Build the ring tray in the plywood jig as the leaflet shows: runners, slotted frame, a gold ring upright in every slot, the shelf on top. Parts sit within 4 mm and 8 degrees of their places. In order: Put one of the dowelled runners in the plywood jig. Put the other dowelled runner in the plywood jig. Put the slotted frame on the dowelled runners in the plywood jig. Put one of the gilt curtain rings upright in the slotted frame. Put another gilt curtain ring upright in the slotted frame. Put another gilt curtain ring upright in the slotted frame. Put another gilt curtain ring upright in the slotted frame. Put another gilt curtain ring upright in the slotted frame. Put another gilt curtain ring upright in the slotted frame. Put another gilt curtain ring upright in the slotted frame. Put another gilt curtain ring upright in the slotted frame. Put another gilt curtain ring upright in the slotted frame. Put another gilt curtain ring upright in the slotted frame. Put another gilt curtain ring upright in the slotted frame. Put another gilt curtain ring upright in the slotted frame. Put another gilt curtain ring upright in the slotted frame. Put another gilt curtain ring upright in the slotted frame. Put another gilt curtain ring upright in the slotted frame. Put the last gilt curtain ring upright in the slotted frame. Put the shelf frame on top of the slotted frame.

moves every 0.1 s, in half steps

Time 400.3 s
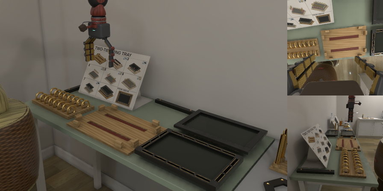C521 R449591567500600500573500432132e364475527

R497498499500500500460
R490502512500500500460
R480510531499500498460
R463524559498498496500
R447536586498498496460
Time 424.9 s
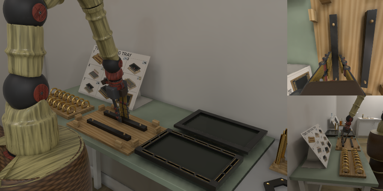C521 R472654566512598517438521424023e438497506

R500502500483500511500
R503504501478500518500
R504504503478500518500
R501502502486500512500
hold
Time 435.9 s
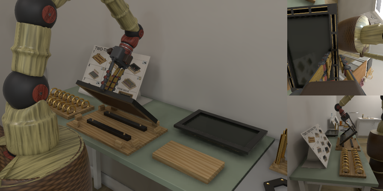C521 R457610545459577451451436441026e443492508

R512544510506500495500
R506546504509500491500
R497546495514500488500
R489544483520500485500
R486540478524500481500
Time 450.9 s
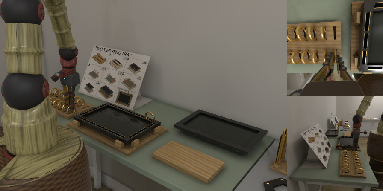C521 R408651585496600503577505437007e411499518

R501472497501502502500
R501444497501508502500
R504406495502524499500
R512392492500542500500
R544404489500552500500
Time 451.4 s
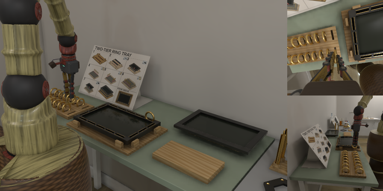C521 R409632585496600505563507423007e411490507

R579438480498556501500
R611470475498556501500
R627490471497556499500
R631498466499554498500
R631498466499554498500
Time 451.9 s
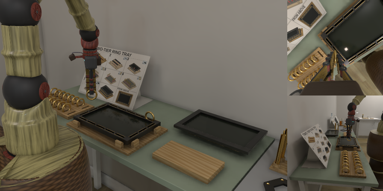C521 R438627579497600506519506402007e420486500

R632496464499554498500
R633498466498554496500
R634498467500554496500
R634498467500554496500
R633500466499554498500
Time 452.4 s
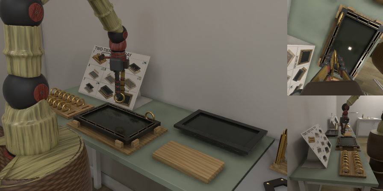C521 R472627571501600506473506404007e433487498

R628502466499554498500
R609516471499552498500
R583534478498548496500
R547548487498534496500
R518548495501520497500
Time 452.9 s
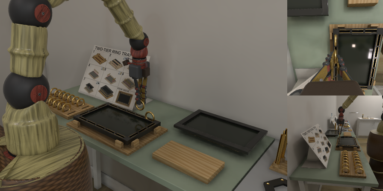C521 R493634566503600504439505421007e445492501

R503530496
hold
R500498496
hold
hold
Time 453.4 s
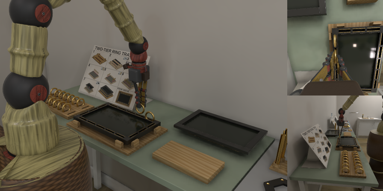C521 R493637566503600505437506423007e446494502

hold
R499510498
R499524498
R499532498
R501524497500502500512
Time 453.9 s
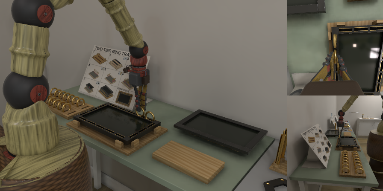C521 R493642566503600504437505423007e448496504

R500514496
hold
hold
hold
hold
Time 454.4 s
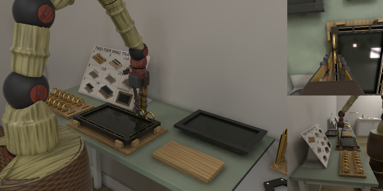C521 R493644566503600504436505423019e448497505

hold
hold
R499474498
R496452500500496500500
R475440513502486499500
R447446525500472500505
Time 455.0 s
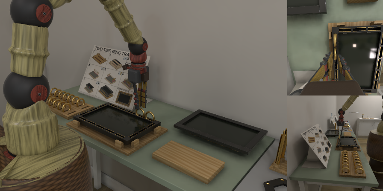C521 R492637567503600505439506421019e445494502

R422466540500458500500
R407488550500450500500
R399502554498446501500
R398502555499446503500
R399500552501446502500
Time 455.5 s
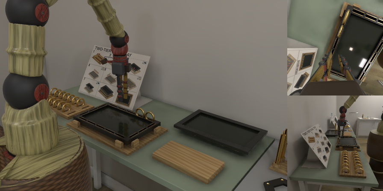C521 R468633580502600505478505403024e435492506

R398500550501446502500
R399500552501446502500
R398500555501446502500
R398500555501444502500
R399500554501444502500
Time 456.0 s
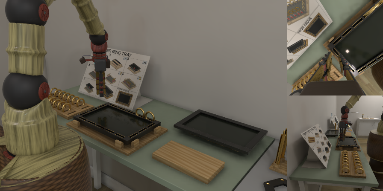C521 R442634594500600504525504403024e425494514

R399498554501446502500
R400500551501446502500
R406508548502446504500
R416516543502448504500
R445528528501456502500
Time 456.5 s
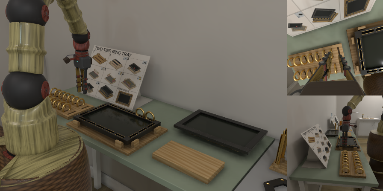C521 R418636607497600503567505426024e415499523

R475534513501468502500
R496524500501484502500
R501508497503494501500
hold
hold
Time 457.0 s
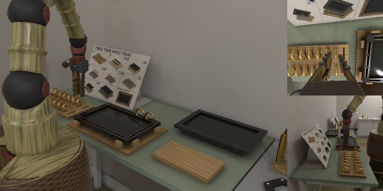C521 R415641609496600503577505437024e414503526

R499508498
R499522498
R501534497
R501532497500500500492
R500528496
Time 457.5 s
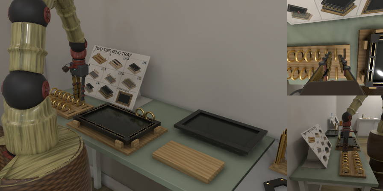C521 R414648609496600503577505437024e414506529

R500518496
R501508497
R501500497
hold
R499496498500500500483
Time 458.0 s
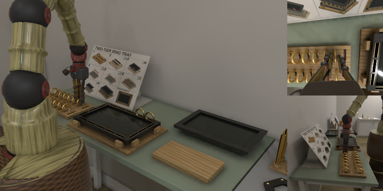C521 R414651609496600503577505437016e414508531

R499496498
hold
hold
hold
hold
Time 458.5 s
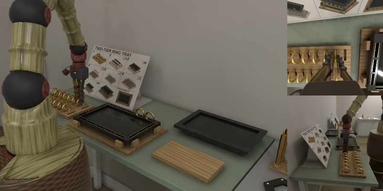C521 R414650609496600503577505437007e414508531

hold
hold
R501476497500502500500
R501450497500506500500
R501414497501522502500
R505396493500540500500
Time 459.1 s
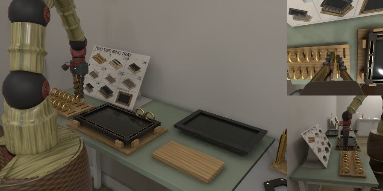C521 R414645609496600504575505434007e414503526

R524404485500550500500
R547428474500554500500
R577462458498554501500
R598484450498554501500
R609496444498554501500
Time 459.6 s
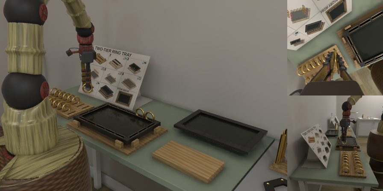C521 R429627602497600505534506406007e419493515

R609496442499554498500
R609496440499554498500
R608496443499554498500
R609496442499554498500
R610496443498554496500
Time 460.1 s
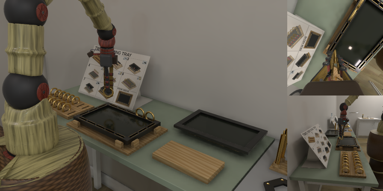C521 R457627588499600506487506401007e430491507

R609498442498556496500
R606502443499554498500
R588518453499552498500
R565536464499548498500
R533548481499534498500
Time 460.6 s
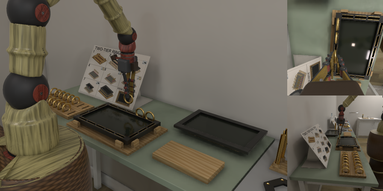C521 R481631576502600504444505418007e439492504

R512544492501520497500
R499526498
R498508496
hold
hold
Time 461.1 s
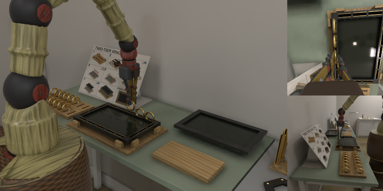C521 R482637575504600504436506423007e441494506

R501510497
R501524497
R500530496
R500524496500500500512
R498514496
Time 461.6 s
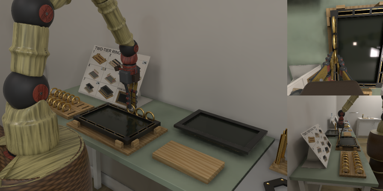C521 R482643575503600504437505423007e443497509

hold
hold
hold
R501496497
hold
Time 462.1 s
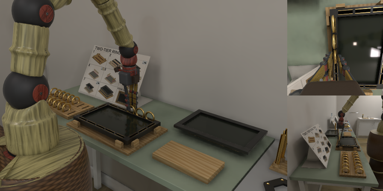C521 R482644575503600504437505423019e443498509

R501496497
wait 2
R501474497
R495454498500498500500
R472440503500486500500
R443448507500472500505
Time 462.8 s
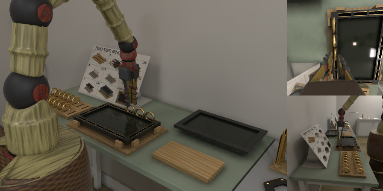C521 R480637575503600504439505421019e440494506

R418466515500458500500
R402488519500450500500
R396500520498446501500
R396500520499446503500
R395500518501446502500
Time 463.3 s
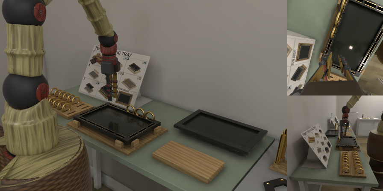C521 R456633580502600505478505403024e429490505

R395500518501446502500
R393500519501446502500
R394500521499446503500
R394500521499446503500
R396500520501446502500
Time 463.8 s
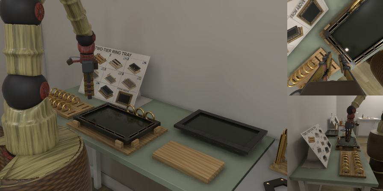C521 R432634585500600505521505402024e418491508

R396500520501446502500
R396502520501446502500
R402508519501446502500
R413516515499448503500
R444528509500456504500
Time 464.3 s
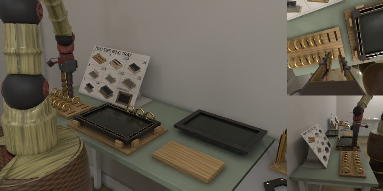C521 R404636591498600503567504426024e408493513

R473534505502468504500
R495524498501482502500
R499506498
hold
hold
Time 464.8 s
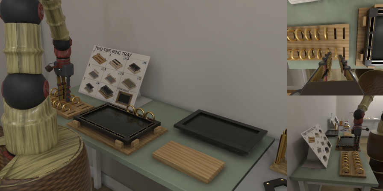C521 R400641591496600503577505437024e407496516

R501510497
R501522497
R501532497
R499532498501500502492
R500528496
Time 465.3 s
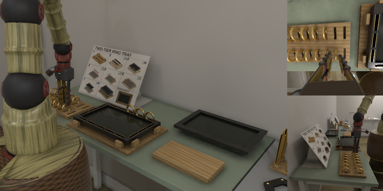C521 R400647592496600503577505437024e407499520

R500520496
R501510497502500499500
hold
hold
R500496496500500500484
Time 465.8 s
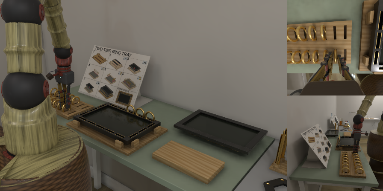C521 R400651591496600503577506437016e407501521

hold
hold
hold
hold
hold
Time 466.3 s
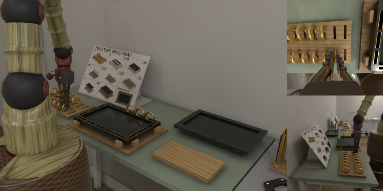C521 R400651591496600503577506437007e407501521

hold
hold
R501474497500502500500
R501448497500506500500
R502416499500522500500
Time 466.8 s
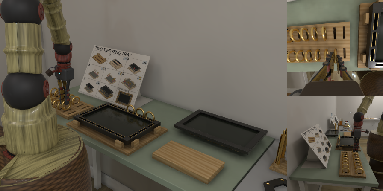C521 R400644591496600504575506434007e407498518

R505400497500540500500
R522406495500552500500
R546428492500554500500
R576460490498554501500
R600480489498554501500
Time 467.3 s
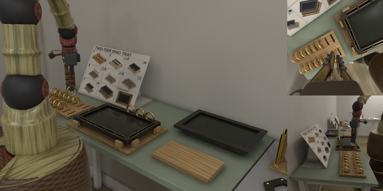C521 R411627590497600505539506408007e411489507

R613496485499554498500
R615496484501554497500
R615496484501554497500
R615496484499554498500
R616498485499554498500
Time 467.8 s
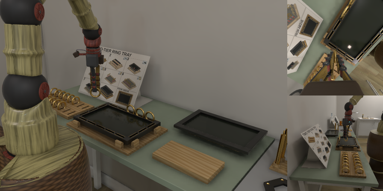C521 R438627587499600506497506400007e422489505

R616498485499554498500
R616498485501554497500
R613500485501554497500
R594518486501554497500
R567536490499550498500
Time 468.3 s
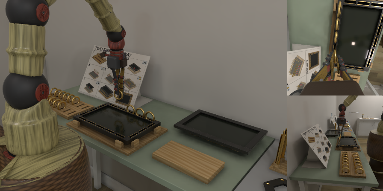C521 R468629584502600505447505415007e433491506

R533548494499534498500
R512544496501518497500
R500526496501508497500
R498506496
hold
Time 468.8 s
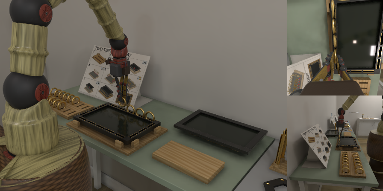C521 R471637584504600504436505423007e436495511

hold
R500512500
R498526501
R497532499
R499524498502500499512
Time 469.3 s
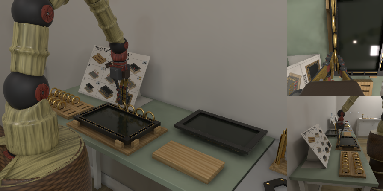C521 R471642584503600504436505423007e437498513

R500512496
R500502496
hold
hold
hold
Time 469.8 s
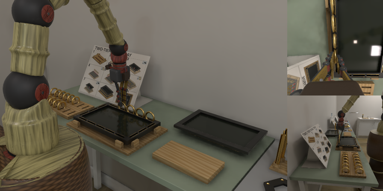C521 R471644584504600505436506423007e438499514

hold
hold
hold
hold
hold
hold
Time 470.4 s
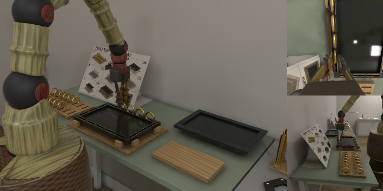C521 R471644584504600504436506423019e438499514

R500474496
R496454497500498500500
R478440509500486500500
R454448519498470501505
R435466531500458500500
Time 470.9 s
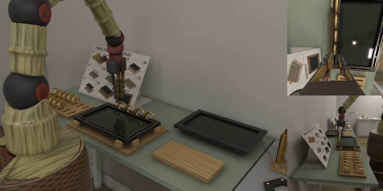C521 R464633587503600505448506415019e434494511

R424488537500450500500
R418500537498446501500
R418500537499446503500
R417500536501448502500
R417498536501448502500
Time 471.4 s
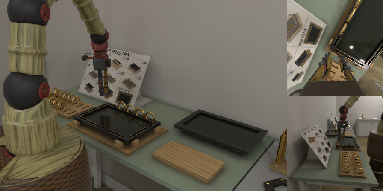C521 R444633597501600505492505400024e426495515

R417498536501446502500
R418500537501446502500
R418500537501446502500
R418498537501448502500
R419498535501448502500
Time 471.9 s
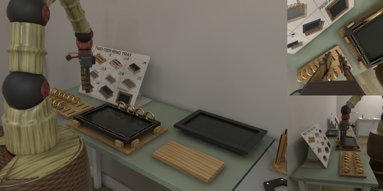C521 R422634608498600504538505408024e417498522

R420500537501448502500
R427508533501446502500
R438518527501448502500
R461528516503456501500
R483532506503468501500
